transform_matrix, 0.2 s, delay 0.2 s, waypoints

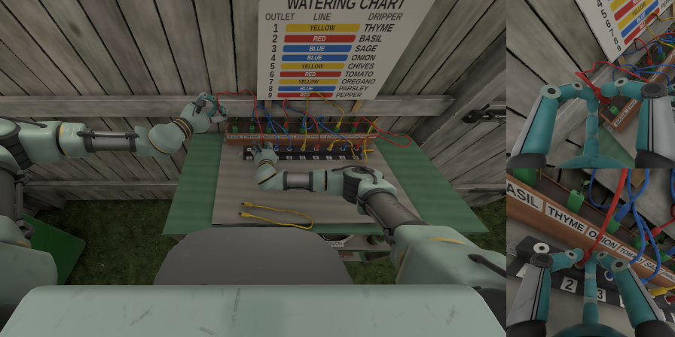R 651 -55 70, 95 -3 -30, -3 -100 1, 4, tips 0 -20 144, 5 2 147, -4 2 146. L 638 125 295, 85 -52 -5, -52 -85 -6, 7, tips 0 24 130, 5 1 131, -5 0 131. Base. Head 0 53. Camera 100 1 633, 60 0 -80, 0 -100 0
right matrix: 0.300 -0.028 0.954 0.651 0.002 -1.000 -0.030 -0.055 0.954 0.011 -0.300 0.070; gripper: 0.004; thumb: 0.000 -0.020 0.144; index: 0.005 0.002 0.147; middle: -0.004 0.002 0.146
left matrix: 0.015 -0.521 0.853 0.638 -0.080 -0.851 -0.519 0.125 0.997 -0.060 -0.055 0.295; gripper: 0.007; thumb: 0.000 0.024 0.130; index: 0.005 0.001 0.131; middle: -0.005 0.000 0.131
base: 0.000 0.000 0.000
head: -0.002 0.921

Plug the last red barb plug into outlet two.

right matrix: 0.311 -0.026 0.950 0.650 0.005 -1.000 -0.030 -0.055 0.950 0.014 -0.311 0.068; gripper: 0.013; thumb: 0.000 -0.032 0.143; index: 0.000 0.000 0.142; middle: 0.001 0.000 0.141
left matrix: 0.016 -0.521 0.853 0.638 -0.080 -0.851 -0.518 0.125 0.997 -0.060 -0.055 0.295; gripper: 0.020; thumb: 0.000 0.012 0.124; index: -0.019 0.011 0.106; middle: 0.019 0.010 0.107
head: 0.000 0.920
